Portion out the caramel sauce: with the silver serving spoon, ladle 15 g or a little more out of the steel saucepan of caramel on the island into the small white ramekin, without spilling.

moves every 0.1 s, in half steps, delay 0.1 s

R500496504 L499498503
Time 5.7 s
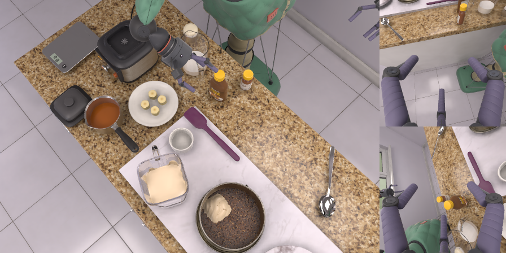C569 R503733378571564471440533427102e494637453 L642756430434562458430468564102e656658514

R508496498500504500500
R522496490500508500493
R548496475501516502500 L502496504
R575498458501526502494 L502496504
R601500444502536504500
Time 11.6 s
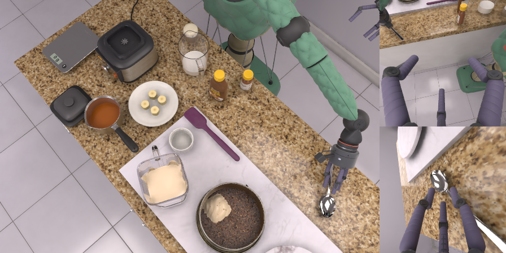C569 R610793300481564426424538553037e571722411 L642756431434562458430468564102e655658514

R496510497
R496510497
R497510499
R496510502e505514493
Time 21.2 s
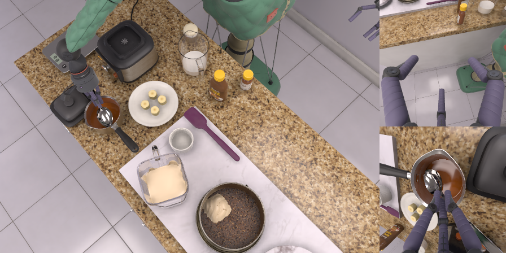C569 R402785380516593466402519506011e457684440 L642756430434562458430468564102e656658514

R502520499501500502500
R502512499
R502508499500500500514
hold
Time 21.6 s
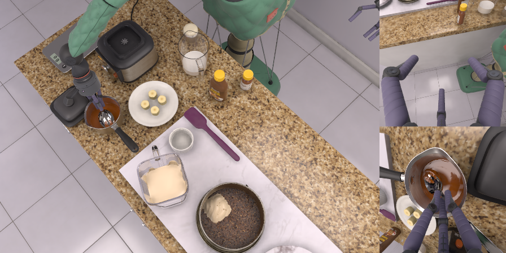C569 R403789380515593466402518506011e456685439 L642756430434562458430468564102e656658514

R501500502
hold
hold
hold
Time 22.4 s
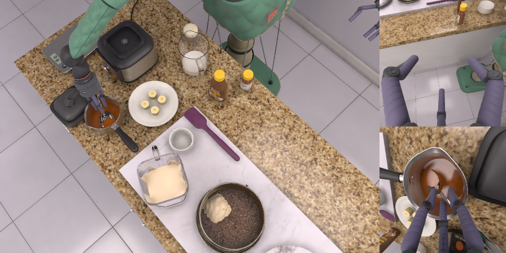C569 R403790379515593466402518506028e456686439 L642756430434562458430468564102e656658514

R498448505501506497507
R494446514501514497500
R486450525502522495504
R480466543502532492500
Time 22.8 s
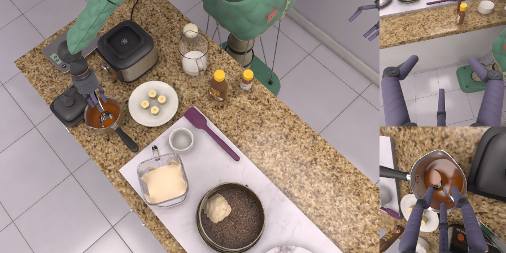C569 R402783380515593466402519509042e457682440 L642756430434562458430468564102e656658514

R473478555504540486500
R466488564504544486503
R465492566503546485505
R467500565502542487500
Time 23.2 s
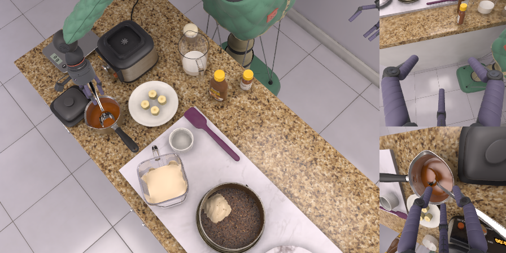C569 R399779387513593465407524527049e457678443 L642756430434562458430468564102e656658514

R471508561503536489500
R474520553503524494500
R479528545
R484528534
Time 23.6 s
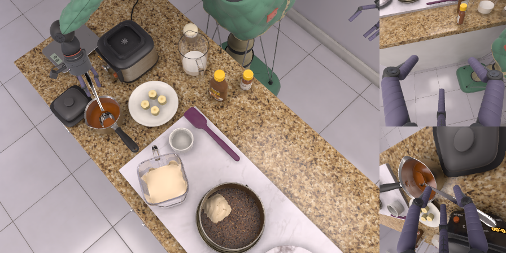C569 R393781397512593464417529547051e454679448 L642756430434562458430468564102e656658514

R489522526500502500500
hold
hold
hold
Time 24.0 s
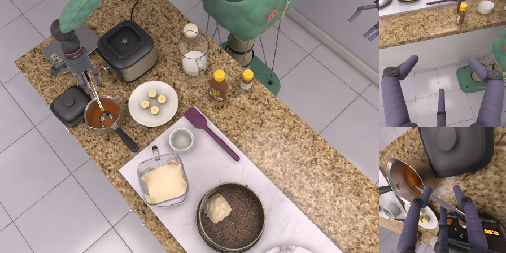C569 R392785400512593464417529548051e453680449 L642756430434562458430468564102e656658514

hold
hold
R499498503500500500479
hold
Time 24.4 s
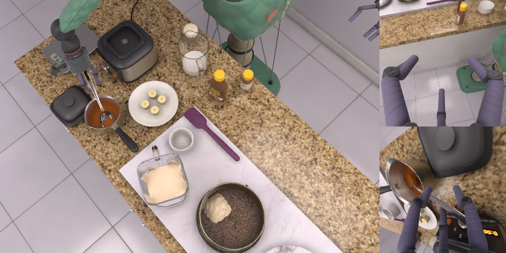C569 R392785401511593464417529548051e453680449 L642756430434562458430468564102e656658514

hold
hold
hold
hold
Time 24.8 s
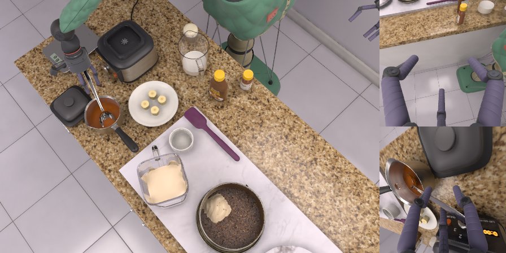C569 R391785401511593464417529549045e453681449 L642756430434562458430468564102e656658514

hold
hold
R501496502500500500470
hold
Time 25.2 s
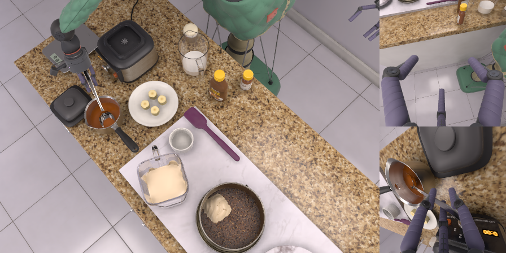C569 R391785401511593464417529549028e453681449 L642756430434562458430468564102e656658514

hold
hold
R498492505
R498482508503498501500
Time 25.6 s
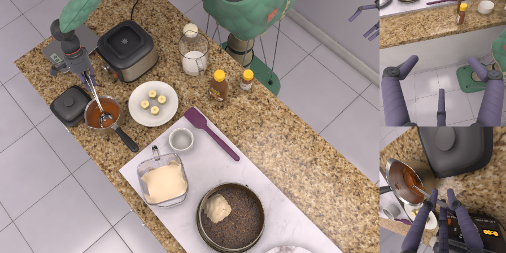C569 R391785400511593464417529548023e453680449 L642756430434562458430468564102e656658514

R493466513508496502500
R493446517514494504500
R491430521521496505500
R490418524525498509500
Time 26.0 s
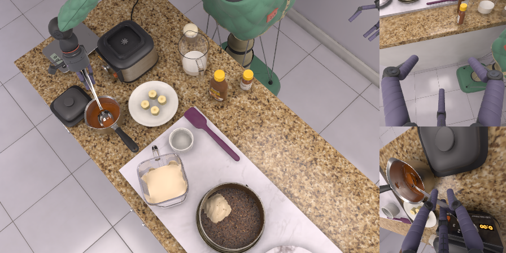C569 R391782402511594468416526548023e454678449 L642756430434562458430468564102e656658514

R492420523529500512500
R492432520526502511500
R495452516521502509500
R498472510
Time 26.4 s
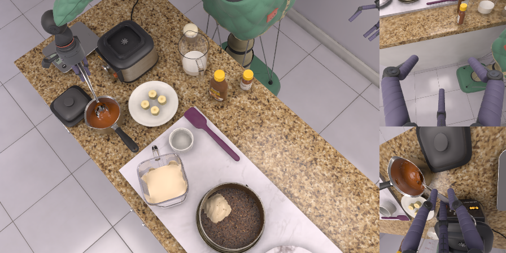C569 R389770405506598481415515551025e457671448 L642756430434562458430468563102e656658514

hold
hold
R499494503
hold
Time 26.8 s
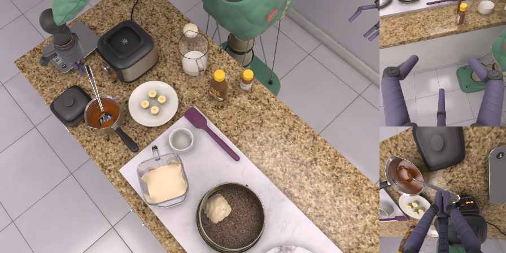C569 R389767405504599486415510552002e459669447 L642756430434562458430468564102e656658514

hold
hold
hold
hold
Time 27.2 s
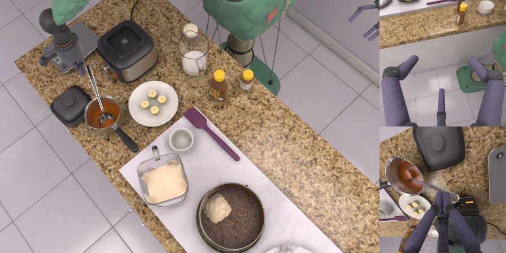C569 R389767405504599486415510552002e459669447 L642756430434562458430468564102e656658514

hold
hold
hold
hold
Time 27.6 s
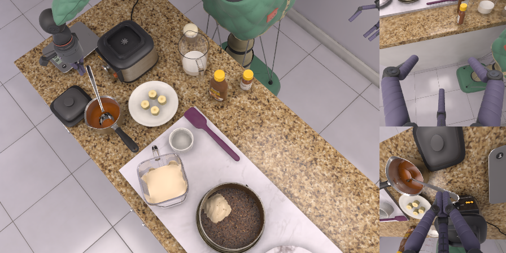C569 R389767405504599486415510552002e459669447 L642756430434562458430468564102e656658514

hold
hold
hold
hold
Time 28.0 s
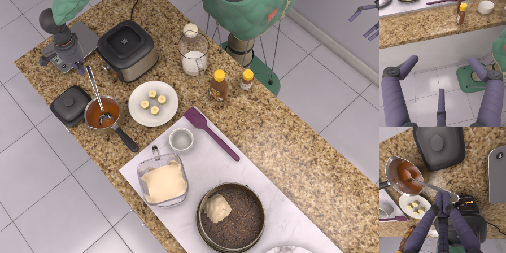C569 R389767405504599486415510552002e459669447 L642756430434562458430468564102e656658514

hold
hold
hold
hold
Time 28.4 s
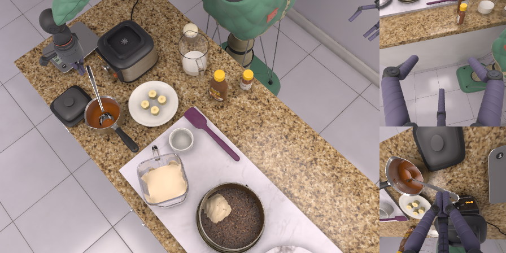C569 R389767405504599486415510552002e459669447 L642756430434562458430468564102e656658514

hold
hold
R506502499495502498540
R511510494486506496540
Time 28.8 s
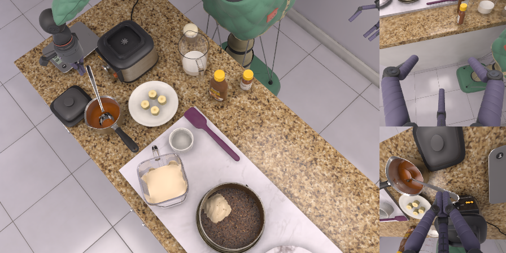C569 R389767405504599486415510552002e459669447 L642756430434562458430468564102e656658514

R520522487477510492540
R525530482469514489540
R525538480467514488540
R522542482470514491540
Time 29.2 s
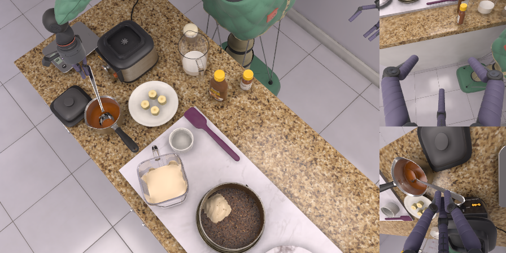C569 R391770403506597477418518554015e458670448 L642756430434562458430468564102e656658514

R515546490478510493523
R508550498486506496500
R502550504
R498546505
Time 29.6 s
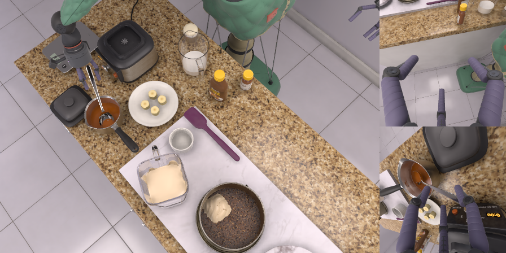C569 R394777401509593464422529556056e457673449 L642756430434562458430468564102e656658514

R497536506
R499528507
hold
R501506506
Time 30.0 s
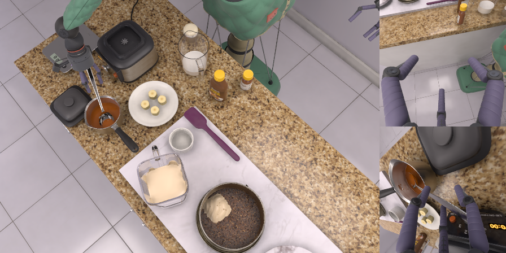C569 R394784401509592463422530555056e455677449 L642756430434562458430468564102e656658514

hold
hold
R499498503
hold
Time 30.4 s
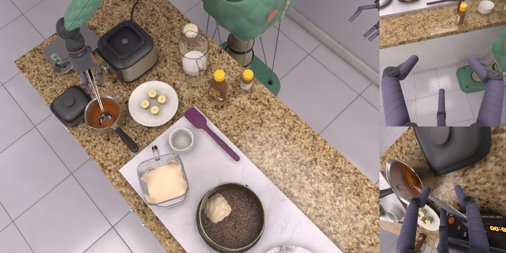C569 R394785402509592463422530556056e455677449 L642756430434562458430468564102e656658514

R499496503500500500474
hold
hold
hold
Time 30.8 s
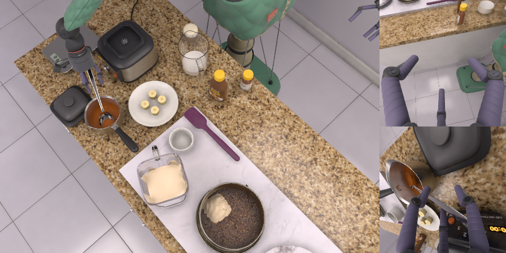C569 R394785402509592463422530556056e455677449 L642756430434562458430468564102e656658514

hold
hold
R501498502500500500470
hold
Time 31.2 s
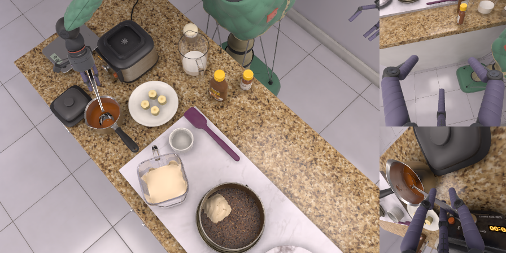C569 R394785402509592463422530556028e455677449 L642756430434562458430468564102e656658514

hold
hold
R499496503
R498486505503500501500
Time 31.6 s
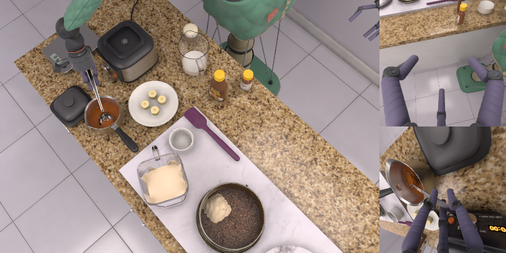C569 R394785402509592463422530555023e454678449 L642756430434562458430468564102e656658514

R496474509506498503500
R493454513513496502500
R489436517518492504500
R484422520523490506500
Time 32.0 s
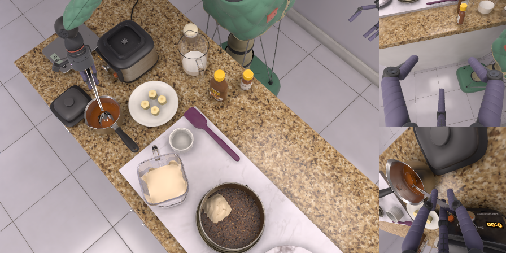C569 R393782402508594467421527556023e456674449 L642756430434562458430468563102e656658514

R477416521528488510500
R478426518528488510500
R481440515523490508500
R487462509514492506500
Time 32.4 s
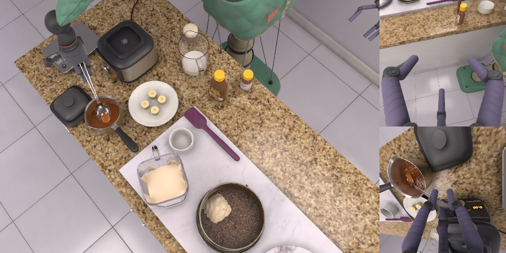C569 R391771405506598479417517554023e458670448 L642756430434562458430468564102e656658514

R494478506
hold
hold
hold
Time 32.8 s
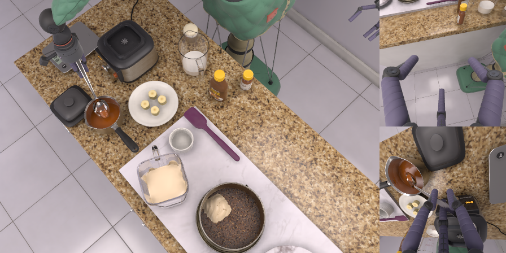C569 R389767406504599486415511552023e458669447 L642756430434562458430468564102e656658514

hold
hold
hold
hold
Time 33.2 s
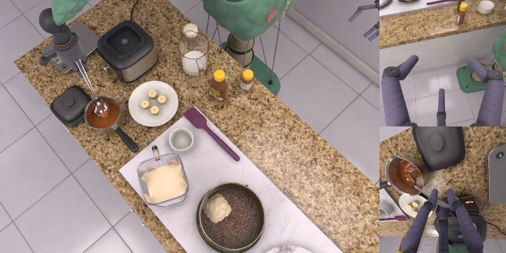C569 R389767406504599486415511552023e458669447 L642756430434562458430468564102e656658514

hold
hold
hold
R499524507496500497500
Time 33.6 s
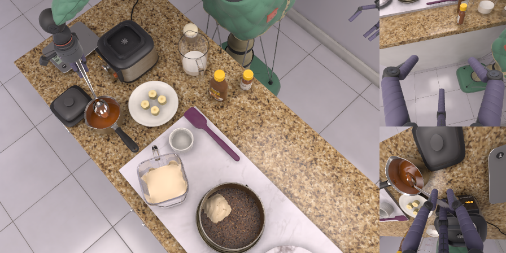C569 R389767406504599486415511552023e458669447 L642756430434562458430468564102e656658514

R498550508491500496500
R498572508485500492500
R500576500476500490500
R504566491474500489500
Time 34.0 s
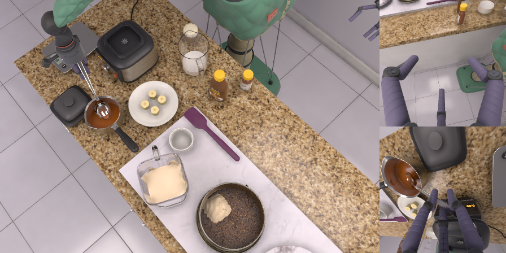C569 R389773406506598483415514551023e456673448 L642756430434562458430468564102e656658514

R508552485471502488500
R509540484471502488500
R510534485470500486500
R507530492465500485500
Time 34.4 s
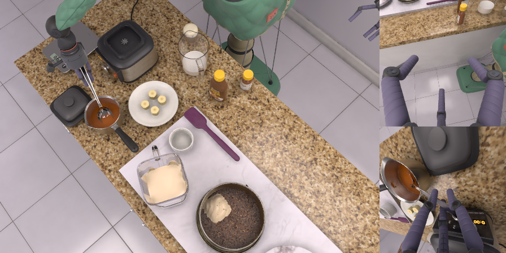C569 R390783404512594469417527549023e452679449 L642756430434562458430468564102e656658514

R501528502460500480500
R498528508456500481500
R496524514456500481500
R496516514459500483500
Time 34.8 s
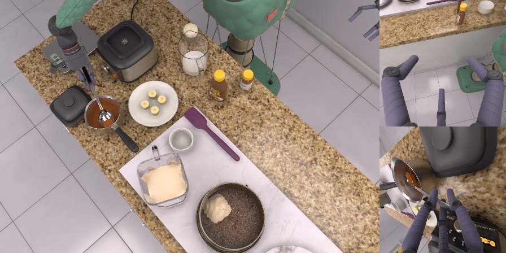C569 R390788403522582448421547540023e446690454 L642756430434562458430468564102e656658514

R494504514465500485500
R494484514476500490500
R494468514486500494500
R498468513
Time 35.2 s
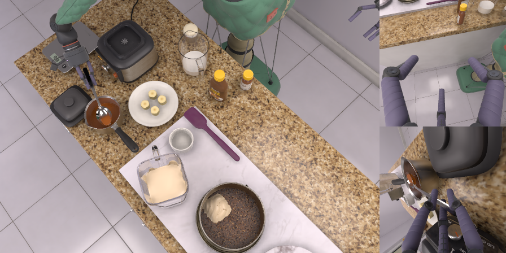C569 R389790404528571435425558531023e443695458 L642756430434562458430468564102e656658514

R498478510
hold
hold
hold
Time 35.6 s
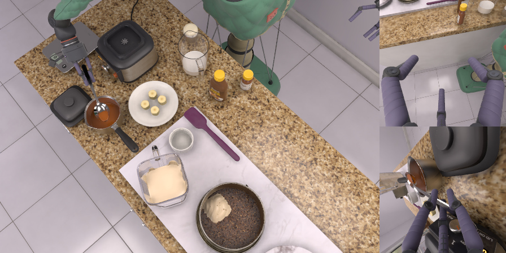C569 R389786406528569433425559530023e443694459 L642756430434562458430468564102e656658514

hold
hold
hold
hold
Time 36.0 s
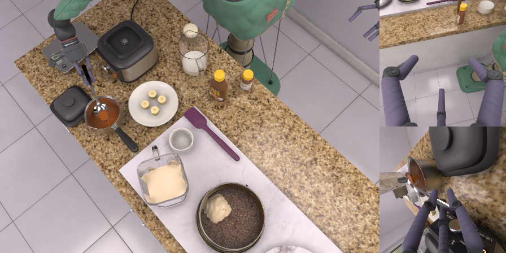C569 R389786406528569434425559530023e443694459 L642756430434562458430468564102e656658514

hold
hold
hold
hold
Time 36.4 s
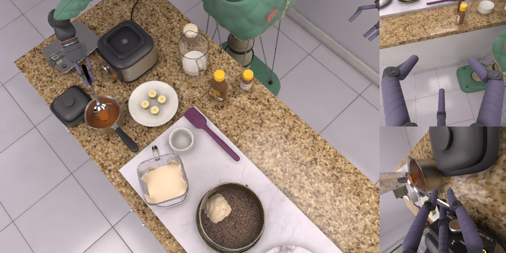C569 R389786406528569434425559530023e443694459 L642756430434562458430468564102e656658514

hold
R501494502
R507490496499498498500
R516484487499494498500
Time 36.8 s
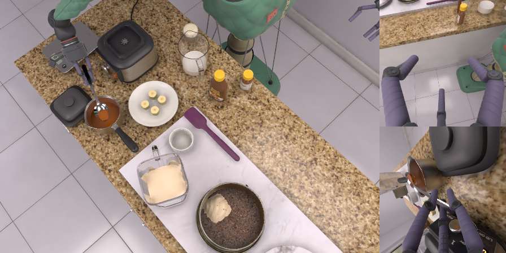C569 R389786406528569434425559530023e443694459 L642756430434562458430468564102e656658514

R533474473499486498500
R550464458500480500500
R564456445500474500500
R573452436500472500500
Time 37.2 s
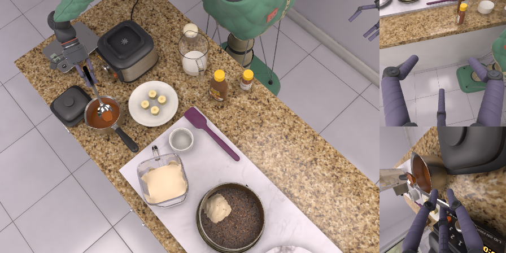C569 R393783402532569435424560526023e444692457 L642756430434562458430468563102e656658514

R577454432499470498500
R580458430497470499500
R585464430497470499500
R588470431497470499500
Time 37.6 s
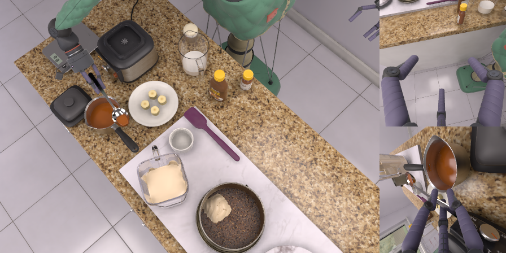C569 R405777391542569441421560514023e448687450 L642756430434562458430468564102e656658514

R591480433499470498500
R594486434499470498500
R597492435499470498500
R599494436499468498500
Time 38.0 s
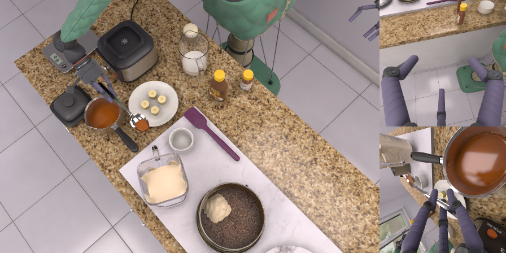C569 R420774379552569450420560499023e454683442 L642756430434562458430468563102e656658514

R602494436500468500500
R600492442500470500500
R587486451503474505500
R569480463507478512500
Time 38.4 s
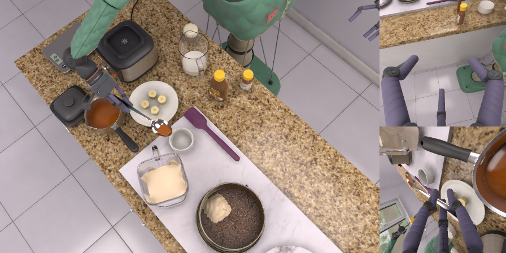C569 R434774369559569458421560487023e458683437 L642756430434562458430468563102e656658514

R543470479512486523500
R522460490517492532500
R508452498521496539500
R503448501523498542500
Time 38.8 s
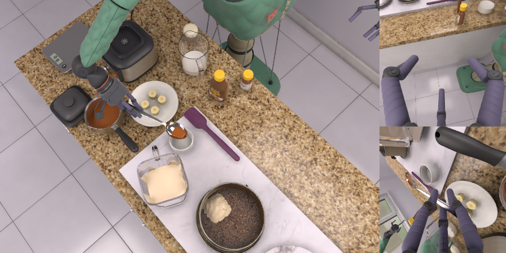C569 R443770364553579469415550483023e467674433 L642756430434562458430468563102e656658514

R506446499524500544500
R512444496524500544500
R517444493524500544500
R522444490524500544500
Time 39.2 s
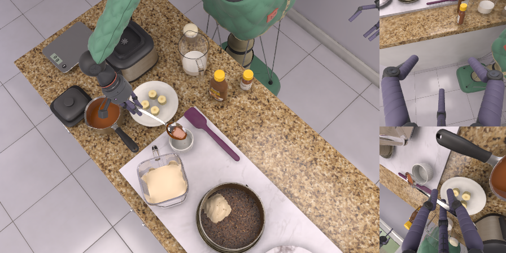C569 R444763364535591479406533488023e473665434 L642756430434562458430468563102e656658514

R527446488524500544500
R531448486521500543500
R534454484520498542500
R534460484518498538500
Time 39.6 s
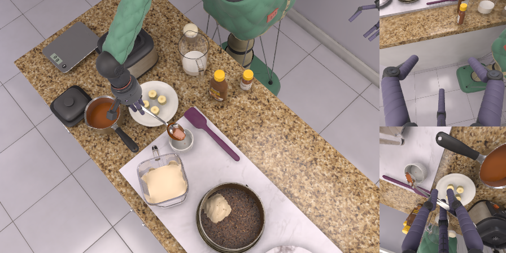C569 R448756362512599492401511491023e482657434 L642756430434562458430468563102e656658514

R529470487516500530500
R519476490511500521500
R512484496507500512500
hold
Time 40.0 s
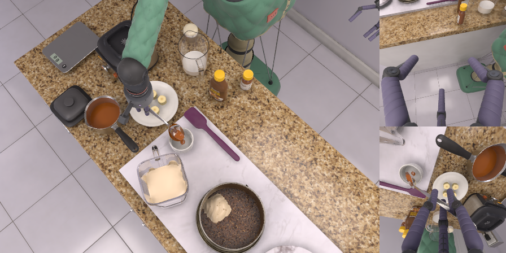C569 R452751359494600501401494491023e488655432 L642756430434562458430468564102e655658514

hold
hold
hold
hold
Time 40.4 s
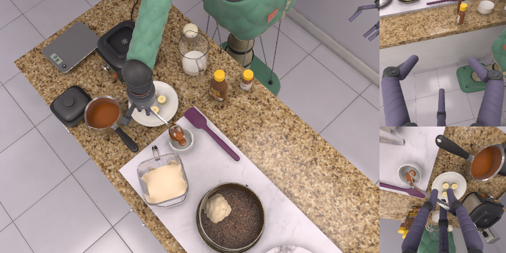C569 R453750359491600503401491490023e489655432 L642756430434562458430468564102e655658514

hold
R499496503
hold
hold
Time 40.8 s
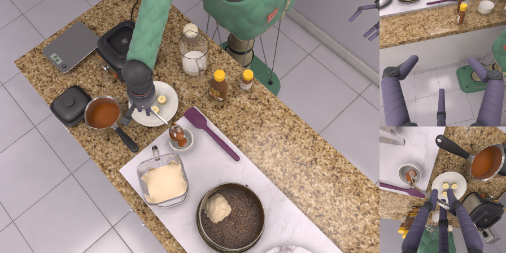C569 R453750359491600503401491490023e489655432 L642756430434562458430468563102e655658514

hold
hold
hold
hold
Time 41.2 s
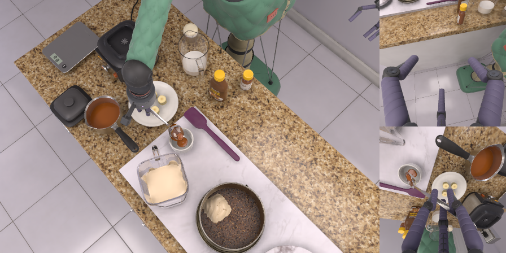C569 R453750359491600503401491490023e489655432 L642756430434562458430468564102e656658514

hold
hold
hold
hold
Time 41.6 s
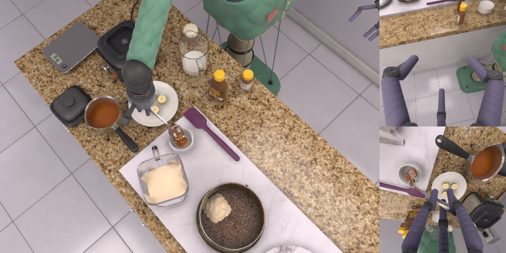C569 R453750359491600503401491490023e489655432 L642756430434562458430468564102e655658514

hold
hold
hold
hold
